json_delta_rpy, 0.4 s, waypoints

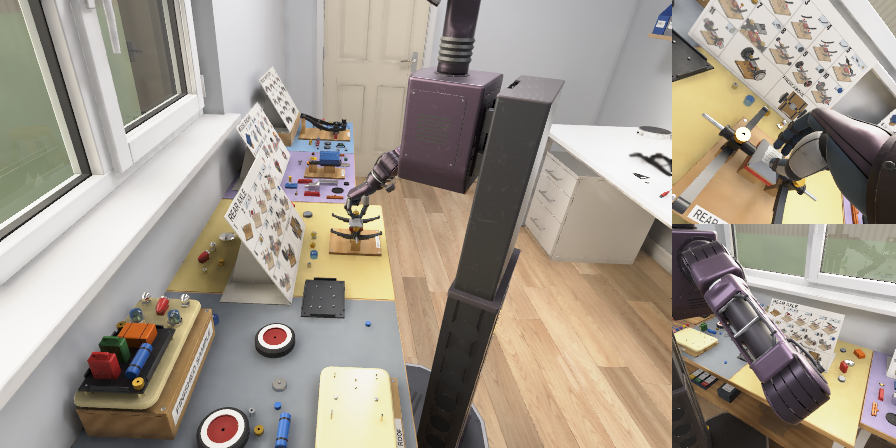R 328 -170 107, 0 2 -100, 87 49 1, 11, tips 13 27 104, 20 50 105, 5 51 105, -8 34 55, -18 33 50. Base. Camera -186 845 734, 43 -75 -50, -86 -52 3

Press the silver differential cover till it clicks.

{"arm": {"position": {"x": -0.6, "y": -0.1, "z": -6.7}, "grip": 0.08, "thumb": {"thumb_x": 0.1, "thumb_y": 0.4, "thumb_z": -0.3}, "index": {"index_x": 0.0, "index_y": 0.1, "index_z": -0.2}, "middle": {"middle_x": 0.5, "middle_y": 0.4, "middle_z": -0.3}, "ring": {"ring_x": -1.0, "ring_y": -0.5, "ring_z": -0.3}, "little": {"little_x": 0.4, "little_y": 0.0, "little_z": 0.7}}}
